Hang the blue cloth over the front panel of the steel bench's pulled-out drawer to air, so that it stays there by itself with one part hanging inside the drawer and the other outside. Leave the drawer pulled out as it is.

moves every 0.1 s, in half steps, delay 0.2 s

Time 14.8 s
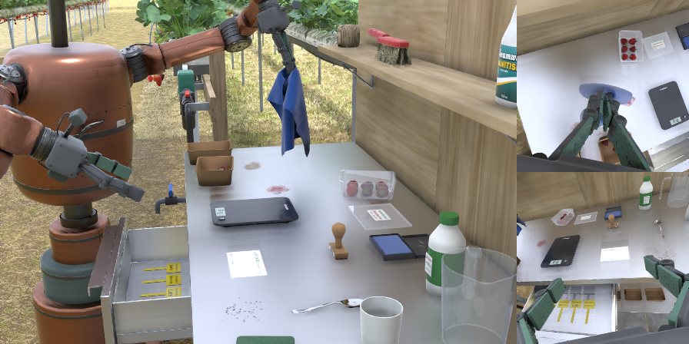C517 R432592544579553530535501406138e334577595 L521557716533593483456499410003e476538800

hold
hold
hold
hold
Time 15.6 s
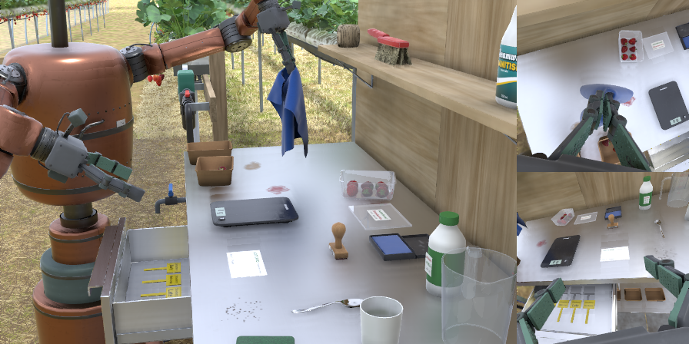C517 R432592544579553530535501406138e334577595 L521557716533593483456499410003e476538800

hold
hold
hold
hold
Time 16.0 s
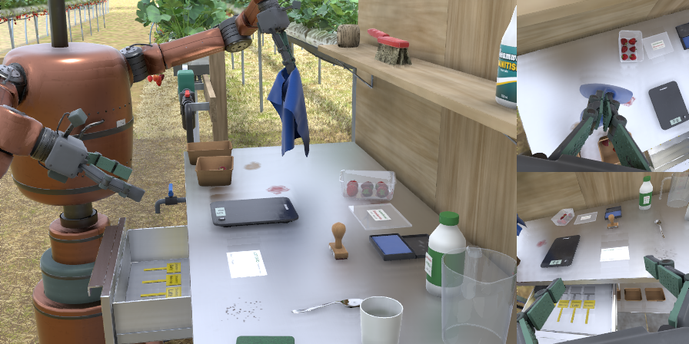C517 R432592544579553530535501406138e334577595 L521557716533593483456499410003e476538800

hold
hold
L498498500
L491498491500502500500
L481496475500506500500
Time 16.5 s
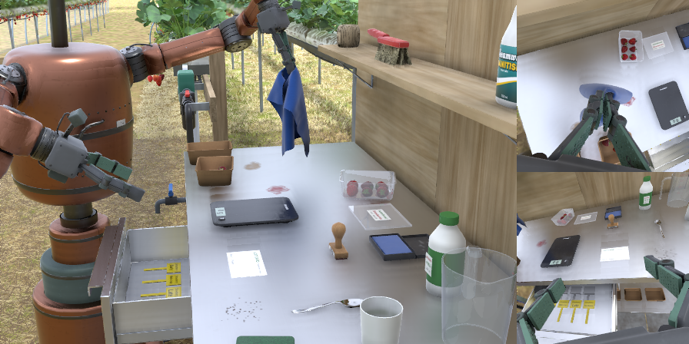C517 R432592544579553530535501406138e334577595 L521557716533593483456499410003e476538800

L465494447500512500500
L450492419500516500500
L435490397500522500500
L427488383500524500500
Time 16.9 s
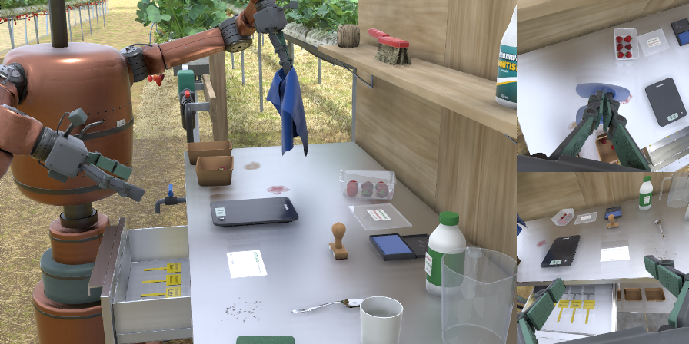C517 R432592544579554530535501406138e334577595 L517557711533593481452499412003e476538798

L423490379500526500500
L421492379500526500500
L421496379498526500500
L419498378498526500500
